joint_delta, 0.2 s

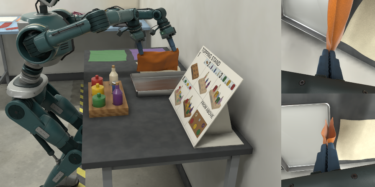R joints 113 9 -103 81 -77 74 50, 516 35 963, 24 10 -97, -34 94 2, 2. L joints 97 15 -89 47 91 -70 -131, 700 107 959, 40 -21 -89, -23 92 -32, 2. Torso joints 294. Base. Camera 531 -1579 1448, -1 91 -41, 100 1 1

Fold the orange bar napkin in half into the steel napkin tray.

R500499500500500501501501 L500502500503499501501502 B515470460
